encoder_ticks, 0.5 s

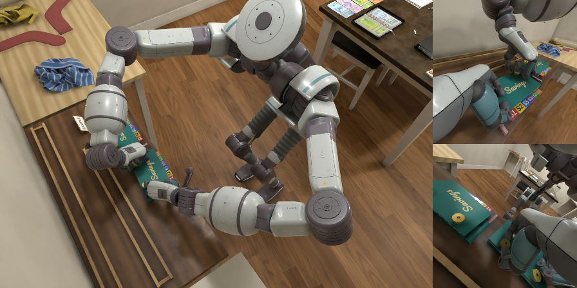R joints 137 26 -110 84 127 -102 -134, 708 -96 27, 2 -2 -100, -99 -15 -2, 8, tips 24 36 132, 27 76 135, 9 54 88. L joints 143 50 -124 114 127 -18 11, 666 31 23, -35 -53 -77, -83 55 0, 6, tips 26 -40 132, 26 -78 135, 9 -54 91. Torso joints 274. Camera 874 633 1218, -34 -43 -83, -80 60 1
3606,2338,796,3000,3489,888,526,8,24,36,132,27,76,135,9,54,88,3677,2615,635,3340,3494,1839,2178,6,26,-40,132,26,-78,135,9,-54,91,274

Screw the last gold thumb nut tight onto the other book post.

3636,2486,761,3087,3615,1278,1100,0,25,44,130,28,68,132,9,54,81,3672,2616,634,3339,3494,1840,2175,7,24,-38,133,27,-78,135,9,-54,91,273
